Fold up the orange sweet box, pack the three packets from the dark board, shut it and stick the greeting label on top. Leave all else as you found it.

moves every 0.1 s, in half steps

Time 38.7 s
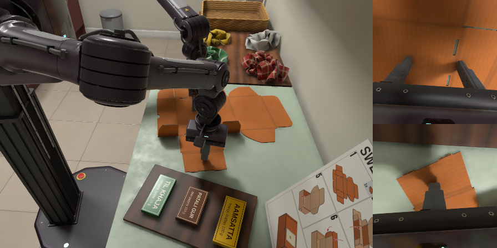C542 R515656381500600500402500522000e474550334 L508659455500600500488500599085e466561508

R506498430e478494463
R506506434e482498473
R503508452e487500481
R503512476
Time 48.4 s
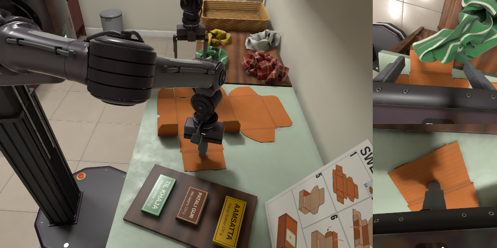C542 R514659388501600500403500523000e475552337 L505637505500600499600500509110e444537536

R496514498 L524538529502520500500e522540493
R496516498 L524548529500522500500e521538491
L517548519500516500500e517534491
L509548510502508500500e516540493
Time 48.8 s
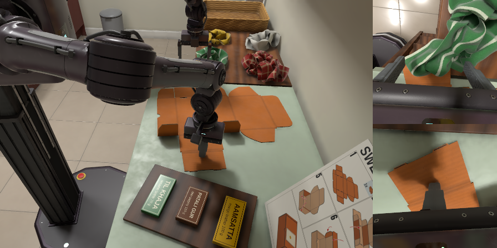C542 R514659388501600500403501523000e475552337 L510647511500600500600500495110e447545535

L502548502
L500542498
L500536498
L498526498
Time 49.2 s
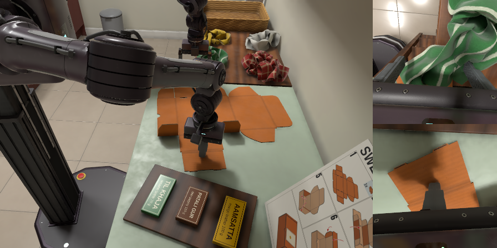C542 R514659388501600500403501523000e475552337 L510655511500600501600500494110e449551534

L498516498
L500508498
hold
hold
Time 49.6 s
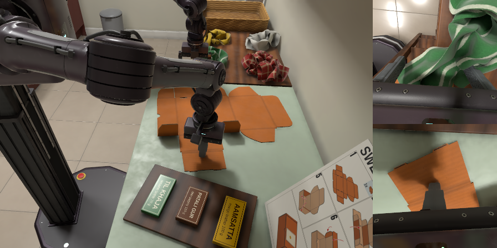C542 R514659388501600500403501523000e475552337 L510659511500600501600500494110e450552533

L498500500500500500460
L498500500500500500460
L500500498500500502460
L500500498
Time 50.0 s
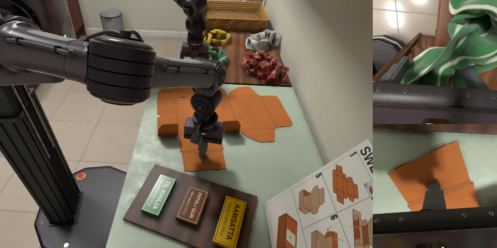C542 R514659388501600500403501523000e475552337 L510658511500600500600500494095e449552533

L498500498500500500460
L498500500500500500490
L498500500500500502490
L500500498500500502490
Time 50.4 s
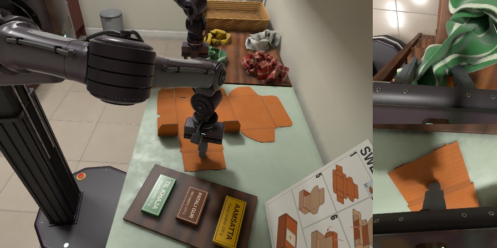C542 R514659388501600500403501523000e475552337 L510658511500600500600500494064e449552534

L500500498500500500490
L498500498500500500490
L498500498500500500490
L500500500500500500490
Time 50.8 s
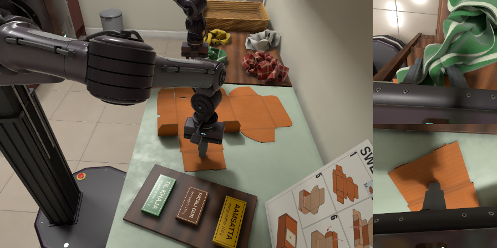C542 R514659388501600500403501523000e475552337 L510659511500600500600500494045e449552534

L500500500500500500490
L500500498500500502490
L500500498500500502490
L500500498500500500490
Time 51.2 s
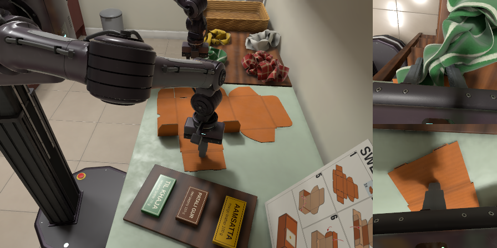C542 R514659388501600500403501523000e475552337 L510658511500600500600500494043e450552533

L498500498500500500490
L498500500500500500490
L500500500500500500490
L500500498500500500490
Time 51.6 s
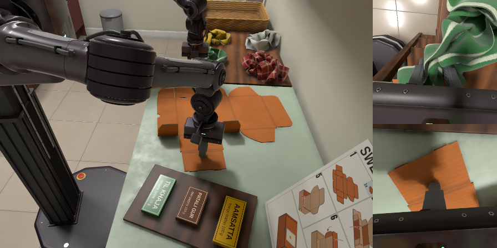C542 R514659388501600500403501523000e475552337 L510659511500600500600500494026e449552534

L500500498500500500490
L500500498500500500490
L500500498500500500490
L498500498502500500490
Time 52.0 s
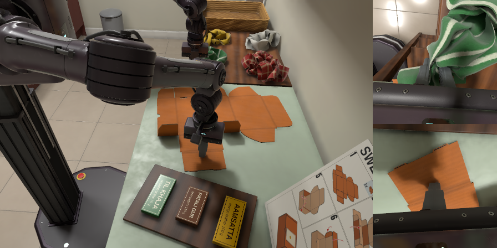C542 R514659388501600500403501523000e475552337 L510659511500600500600500494017e449553534

L500498498502500500492
L500498498500500500492
L500498500500500500492
L500500500500500500490
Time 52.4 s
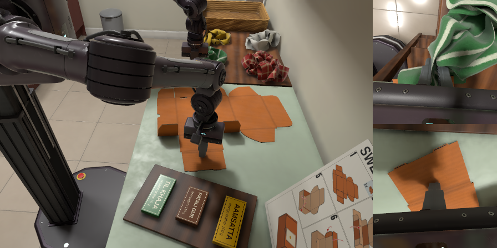C542 R514659388501600500403501523000e475552337 L510659511500600501600500494009e449552534

L500500498500500500495
hold
hold
hold
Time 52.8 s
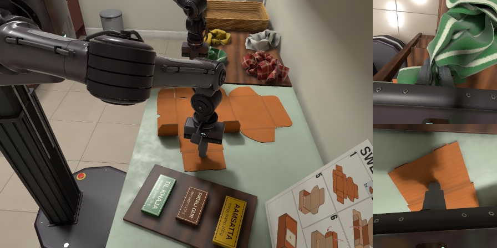C542 R514659388501600500403501523000e475552337 L510659511500600500600500494013e449553533

L500500500500500500493
hold
hold
L500498498
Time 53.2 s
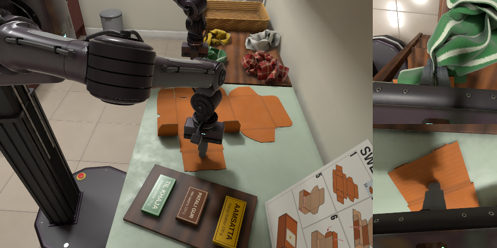C542 R514659388501600500403501523000e475552337 L510659511500600500600500494006e449553533

hold
hold
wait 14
L502498508
L505498518
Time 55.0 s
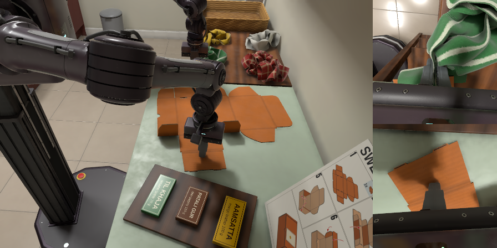C542 R514659388501600500403501523000e475552337 L510659511500600500600500494006e449552534

L507496522
L509494523
L512492527
L514492531
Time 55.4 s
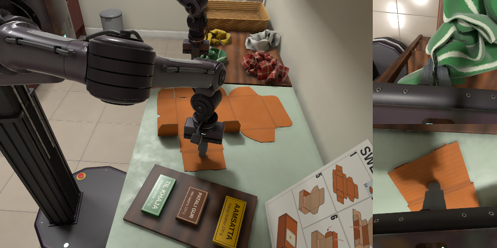C542 R514659388501600500403501523000e475552337 L511658517499600500600501494007e449552534

L516492531500500498500
L516492531
L509494521
hold
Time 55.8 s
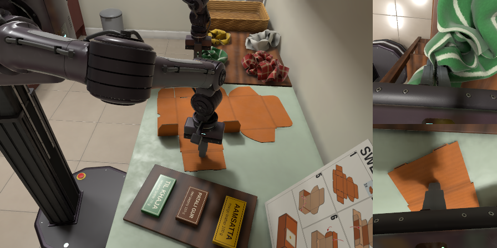C542 R514659388501600500403501523000e475552337 L514656523500600500600500493006e449552534

hold
hold
hold
hold
hold
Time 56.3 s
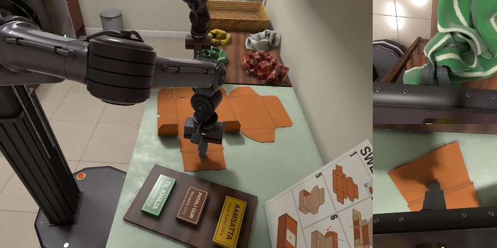C542 R514659388501600500403501523000e475552337 L514656523500600500600500493006e449552534

L507490510
L513482519
L517480521
L521480521
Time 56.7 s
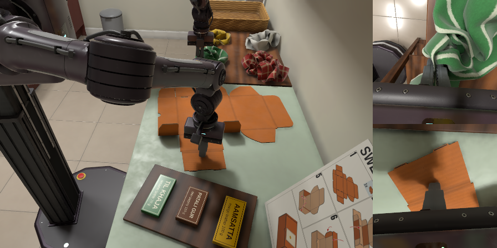C542 R514659388501600500403501523000e475552337 L517653527500600500600500493005e449551534

L525482517
L529486512
L531488512
L531488510
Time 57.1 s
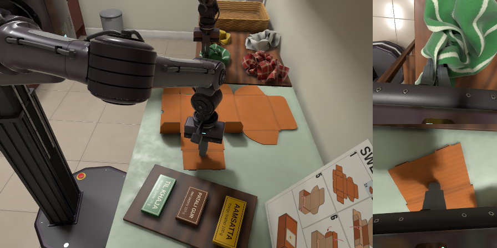C542 R514659389501600501403501523000e475552337 L523650529500600499600500493006e453551529

L518492507
L504496506
L498498506502498500490
hold
